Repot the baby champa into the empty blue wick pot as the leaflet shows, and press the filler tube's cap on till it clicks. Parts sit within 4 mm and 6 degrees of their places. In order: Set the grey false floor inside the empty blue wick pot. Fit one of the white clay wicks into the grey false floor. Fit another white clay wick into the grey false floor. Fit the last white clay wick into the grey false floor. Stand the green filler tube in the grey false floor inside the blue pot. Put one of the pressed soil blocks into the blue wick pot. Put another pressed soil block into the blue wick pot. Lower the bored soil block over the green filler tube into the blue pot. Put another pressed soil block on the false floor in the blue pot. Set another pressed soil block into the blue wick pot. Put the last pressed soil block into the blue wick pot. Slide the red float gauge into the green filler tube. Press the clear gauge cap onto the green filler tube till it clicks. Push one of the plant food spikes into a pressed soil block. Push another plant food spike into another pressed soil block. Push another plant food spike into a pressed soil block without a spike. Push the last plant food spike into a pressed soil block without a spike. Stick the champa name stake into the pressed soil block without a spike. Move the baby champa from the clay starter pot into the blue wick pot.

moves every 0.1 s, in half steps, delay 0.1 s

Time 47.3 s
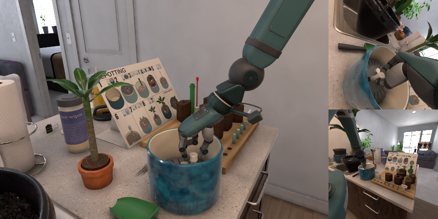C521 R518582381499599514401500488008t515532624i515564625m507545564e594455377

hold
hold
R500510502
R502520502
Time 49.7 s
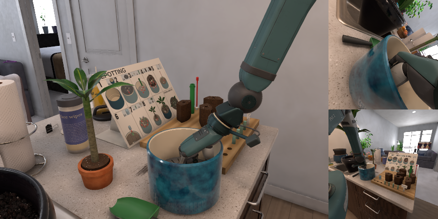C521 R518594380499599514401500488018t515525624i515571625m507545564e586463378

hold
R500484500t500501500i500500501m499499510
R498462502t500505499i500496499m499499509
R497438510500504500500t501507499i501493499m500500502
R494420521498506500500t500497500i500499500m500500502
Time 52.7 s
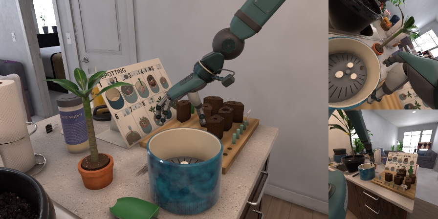C521 R511566403501599511400500508096t515488623i523604625m506606625e600451385

hold
R497492516500504500500t500514502i500492501m500492500
R493484537498508500500t500518502i500488501m500488500
R490484565498514500500t500515501m500488500
R488490589498520500500t500511500i501496498m501488500
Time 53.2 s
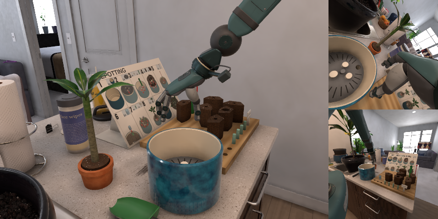C521 R510564408501599511401500512078t515502625i523593627m506597625e601451386

R489494603496524500500t500511500i501495499m501488500
R494496609496524500500t500506500i500491499m500488500
R500496610498522502500t500504500i500489500m500490500
R504496608498522502500t500503500i500490500m500495500
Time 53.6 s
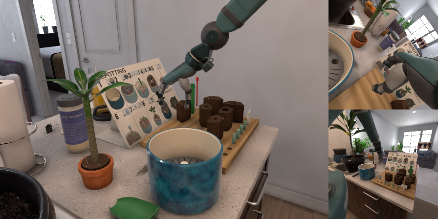C521 R508563430503600507404500529056t515512625i524584625m507582625e599454394

R508498610498522502500i500495500m500497500
R512498609498522502500t500503500i500497500
R518498609498522502500m500497500
R522498608498522502500t500506499i500496499m500496499
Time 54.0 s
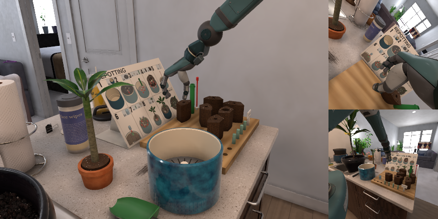C521 R510562453502600505411500545047t515516625i524577626m507577625e598458403

R526498606498522502500t500501500i500500499m500500499
R530498606498522500500i500501500m500501500
R532498606498520502500
R535500603498520502500
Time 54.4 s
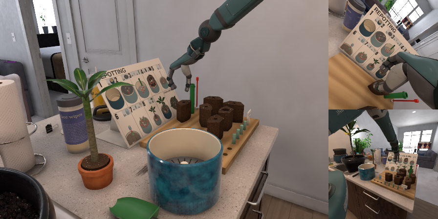C521 R516562476502600502419500559045t515517625i524576625m507576625e599462412

R539498601498520502500
R543498601498520502500
R547502596498520502500
R546504590500518502500
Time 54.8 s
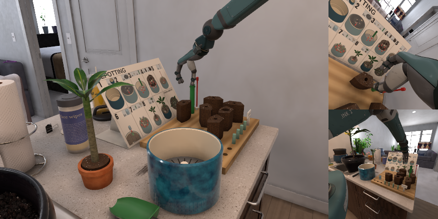C521 R524562497501600500430500571045t515517625i524577625m507577625e601468422

R538506569500514502500
R526508546500510502500
R514504523
R507502507
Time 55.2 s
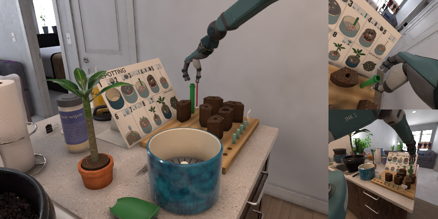C521 R531563510500600500437500578045t515517625i524577625m507576625e603473428

hold
hold
R500512500t500507500i500494500m500494500
R500524500t500513500i500488500m500488500
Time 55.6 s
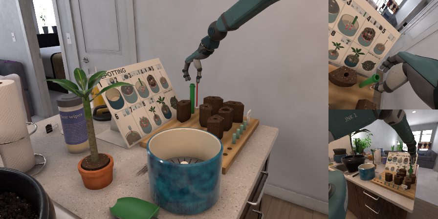C521 R532563511500600500437500578045t515517625i524576625m507576625e604473429

R500528500t500512500i500488500m500488500
R500526500t500502500i500499500m500499500
R500516498t500506498i500497499m500497499
Rt500501500i500499500m500499500
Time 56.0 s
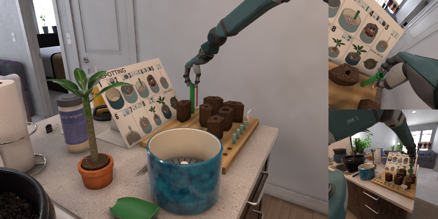C521 R532569511500600500437500578024t515528625i524567625m507567625e603475430

R500500500t500505499i500496500m500496500
Rt500505499i499497500m500497499
Ri499497500m500496499
Rt501505499i500497499
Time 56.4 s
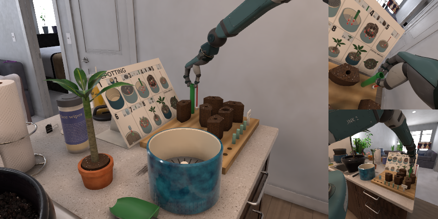C521 R532569511500600500437500578019t515531624i524564625m507564625e602476430

Ri500497499
Rt500506499
hold
Rm500497499
R500498500
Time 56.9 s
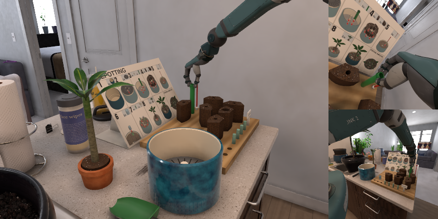C521 R532569511500600500437500578017t515531624i524563625m507564625e602476430

R500482500
R500460500
R500430500t501507498i500497499m499495498
R500408498
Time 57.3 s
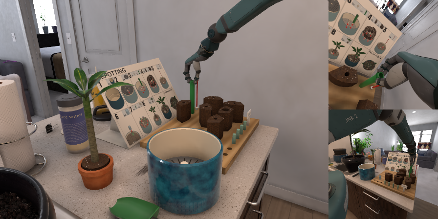C521 R532563511500600500437500577017t515532624i524563625m507564625e603474429

R491402487500498500500t501509497i499496499m500494498
R479410470500494498500
R463438443500488498500
R449464422500486500500
